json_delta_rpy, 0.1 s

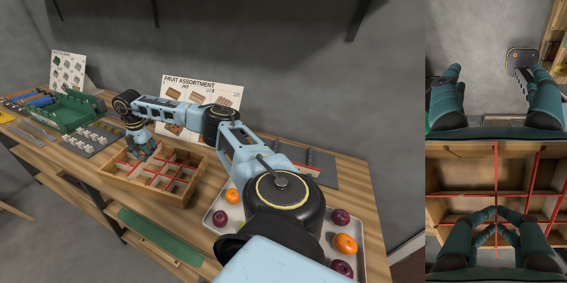R 557 -411 90, -2 -1 -100, -99 -14 2, 0, tips 18 -6 130, 19 6 131, -19 6 131, -19 -7 130. L 321 384 297, 0 0 -100, 0 -100 0, 112, tips 19 66 131, 19 -66 131, -19 -66 131, -19 66 131. Base. Head -62 38. Camera 93 -77 557, 37 -70 -61, -89 -46 0

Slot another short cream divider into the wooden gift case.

{"right": {"position": {"x": 0.3, "y": -0.6, "z": -7.4}}}
